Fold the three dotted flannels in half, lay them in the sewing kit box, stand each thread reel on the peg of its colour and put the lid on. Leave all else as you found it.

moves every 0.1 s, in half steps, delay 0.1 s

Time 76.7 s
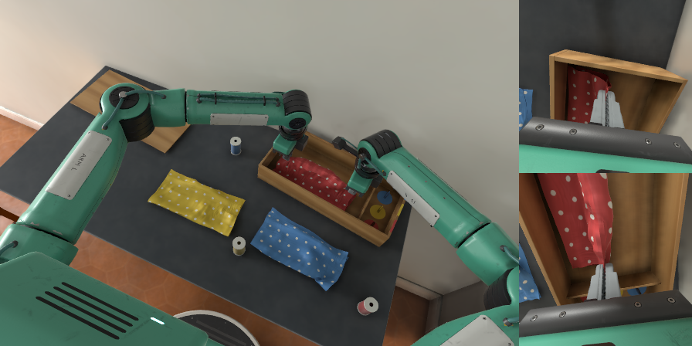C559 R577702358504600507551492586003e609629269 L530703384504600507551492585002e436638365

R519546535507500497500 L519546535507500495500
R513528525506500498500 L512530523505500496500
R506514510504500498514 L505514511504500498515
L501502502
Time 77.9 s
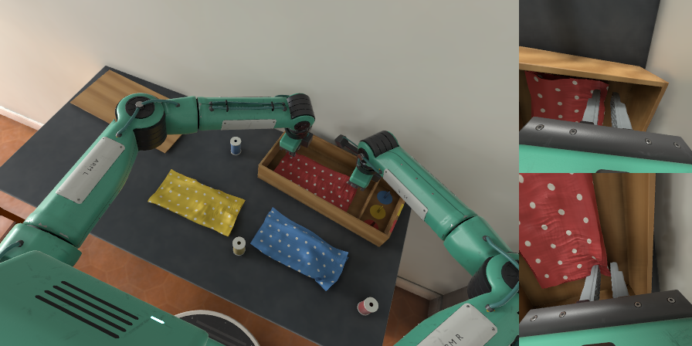C559 R584708370510598516550481584017e607633274 L537709396510598516550481584017e442642363

R501472502 L499472503
R497482499 L497484499
hold
L497498499
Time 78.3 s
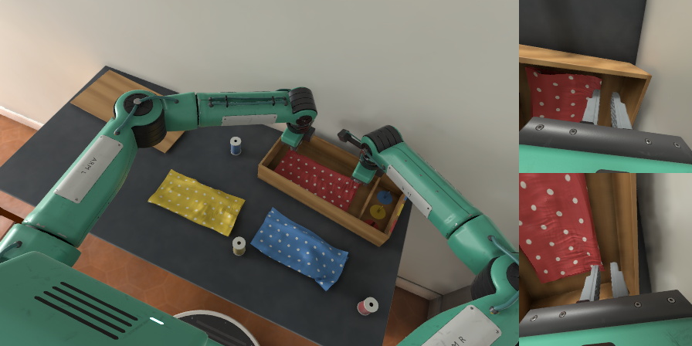C559 R584704370510598517550480584017e607632274 L538706397510598518550480584017e442640363

R497498499
R497494499 L497494497
R497484499 L497484497
R497472497 L495472498
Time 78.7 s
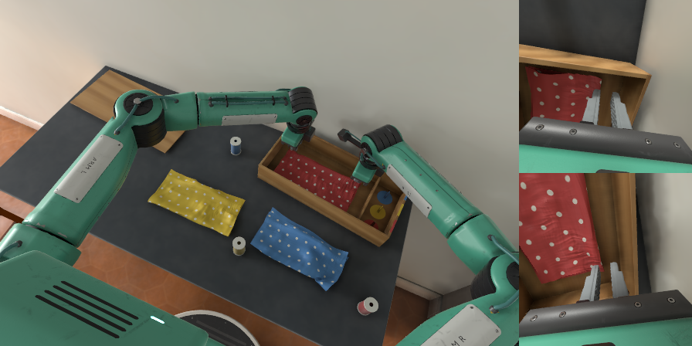C559 R584703371510598517550480584017e607632274 L538704397510598517550480584017e442640363

R486458493 L484460494
R473450487498500501500 L470452486498498501500
R450460478496498502500 L446462475496498502500e452476514
R428478467496496500506e490480508 L423478465496498502506e426480520
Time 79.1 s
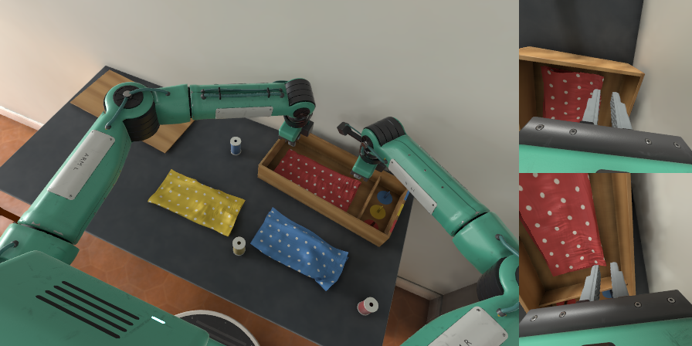C559 R578695368509598516550481585017e607628273 L532696394510598517550481585017e435634365

R412490461494496500500 L407492459494496502500e414486518
R405496459494496502500 L401496455494496502500
R406498457494496502500 L399500451494496502500
R406498457494496502506 L398502452493496503506
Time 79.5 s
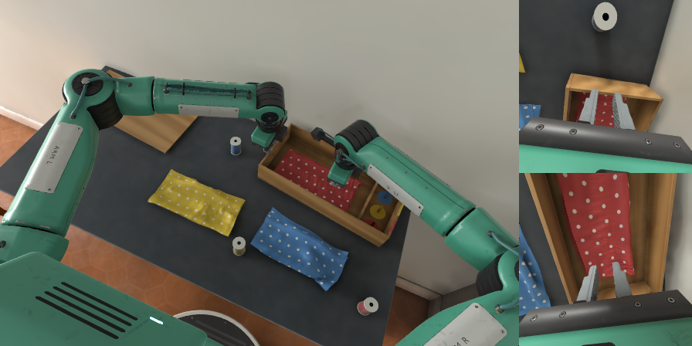C559 R559694359508599513547485587023e605625275 L511695384508599514548484586023e414632369

R406500457494496502500 L398502452493496503500
R404500458493496505500e476492532 L397502452494496502500e410498497
R404500458493496505500 L397500452494496502500e412496491
R405498455494496502506 L399500451493494503505e412498487
